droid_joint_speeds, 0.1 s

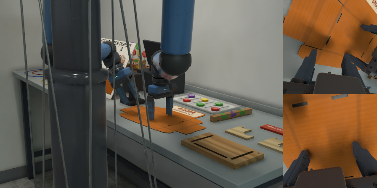R joints -36 2 86 0 -88 -36, 377 -2 21, 0 -1 -100, 95 -31 0, 90. L joints 4 -16 108 28 -89 -2, 357 126 73, 9 -47 -88, 0 -88 47, 52. Torso joints 789. Base. Camera -890 -683 468, 83 50 -25, 52 -85 0

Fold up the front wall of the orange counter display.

[0.03, 0.03, -0.12, 0.01, 0.08, -0.03, 0.04, -0.08, 0.10, -0.25, 0.23, 0.11, 0.03, 0.87, 0.000, 0.000, 0.000, 0.00]
